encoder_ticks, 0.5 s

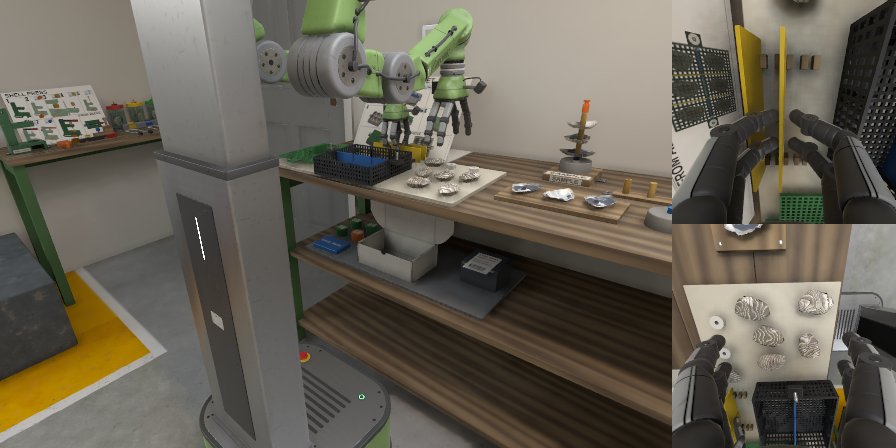R joints -3 -25 92 46 120 148 -57, 475 -177 951, 0 0 -100, -100 0 0, 126, tips 18 -74 147, 18 74 147, -18 74 147, -18 -74 147. L joints -9 29 38 28 39 -116 48, 630 108 858, -1 0 -100, -100 1 1, 10, tips 18 13 147, 18 -13 146, -18 -13 147, -18 13 146. Torso joints 718. Base. Camera -502 -716 1180, 65 65 -40, 69 -72 -6
2014,1761,3096,2569,3416,3729,1400,126,18,-74,147,18,74,147,-18,74,147,-18,-74,147,1942,2377,2475,2368,2491,723,2593,10,18,13,147,18,-13,146,-18,-13,147,-18,13,146,718,0,0,2048

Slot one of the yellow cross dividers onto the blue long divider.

2014,1761,3096,2568,3416,3729,1400,126,18,-74,147,18,74,147,-18,74,147,-18,-74,147,1943,2375,2474,2369,2490,725,2592,0,18,8,147,18,-5,147,-18,-9,147,-18,4,147,718,0,0,2048
